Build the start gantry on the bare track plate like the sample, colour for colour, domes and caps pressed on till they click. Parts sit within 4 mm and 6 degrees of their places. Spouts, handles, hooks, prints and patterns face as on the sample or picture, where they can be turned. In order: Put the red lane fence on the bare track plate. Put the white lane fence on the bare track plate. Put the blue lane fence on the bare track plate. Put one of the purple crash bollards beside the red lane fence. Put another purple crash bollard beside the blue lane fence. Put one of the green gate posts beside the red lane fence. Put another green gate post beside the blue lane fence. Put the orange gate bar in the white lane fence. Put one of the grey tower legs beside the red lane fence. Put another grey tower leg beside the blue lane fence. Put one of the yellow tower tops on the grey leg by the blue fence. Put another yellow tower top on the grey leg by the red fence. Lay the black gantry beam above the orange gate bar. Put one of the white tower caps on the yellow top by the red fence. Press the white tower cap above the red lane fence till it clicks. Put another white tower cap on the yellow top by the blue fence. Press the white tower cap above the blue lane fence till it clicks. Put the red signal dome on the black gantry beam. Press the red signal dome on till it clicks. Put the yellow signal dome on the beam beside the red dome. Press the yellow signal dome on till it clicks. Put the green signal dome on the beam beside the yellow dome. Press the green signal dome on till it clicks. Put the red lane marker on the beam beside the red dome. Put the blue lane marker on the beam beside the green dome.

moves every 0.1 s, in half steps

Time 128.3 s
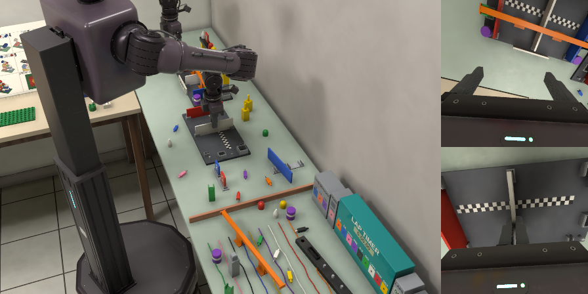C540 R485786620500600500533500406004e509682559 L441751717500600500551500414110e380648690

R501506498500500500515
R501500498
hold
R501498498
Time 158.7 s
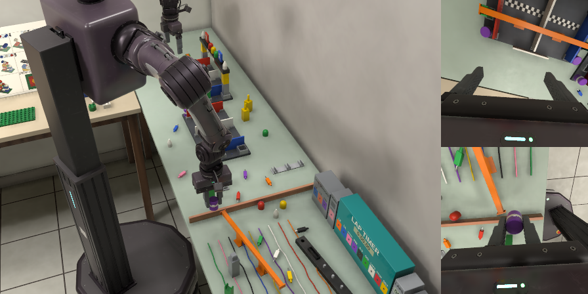C540 R486772505501600500406501467028e477638464 L441751717500600500551500414110e380648690

R491490599
R491492601
R493494602
R493498602
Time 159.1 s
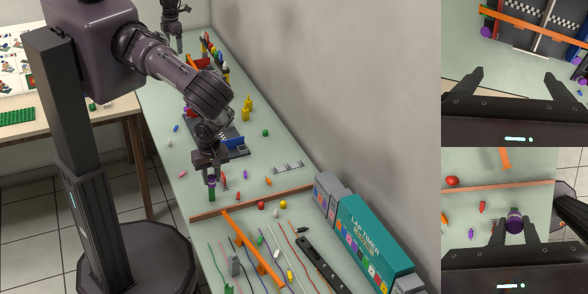C540 R485770528500600500406501467028e490651470 L441751717500600500551500414110e380648690

R491502601
R491504601
R491508599e571570598
R493512600
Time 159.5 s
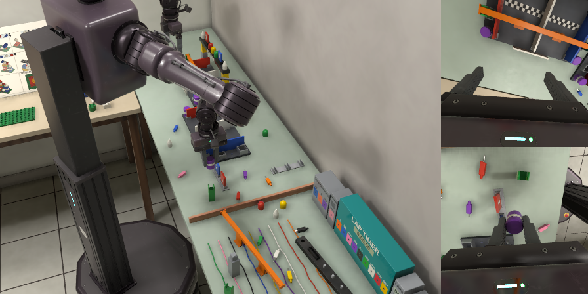C540 R483771551500600500406500467028e506668487 L441751717500600500551500414110e380648690

R492516597
R490522590
R493526579
R492530566
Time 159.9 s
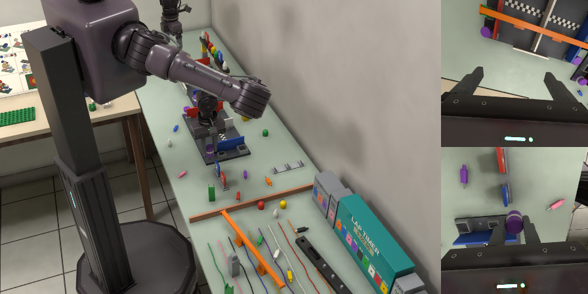C540 R482776571500600500406500467028e513679510 L441751717500600500551500414110e380648690

R493534548
R496534530
R498530514
R499522504
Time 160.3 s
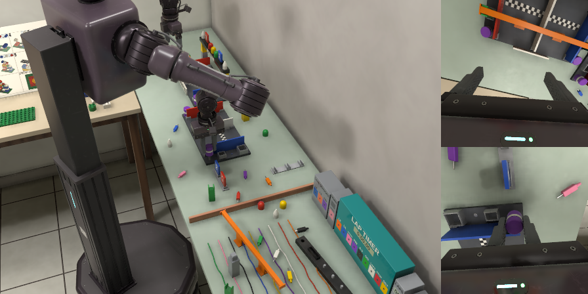C540 R481783580500600500406500467028e513685518 L441751717500600500551500414110e379648690

R501512498
hold
hold
hold
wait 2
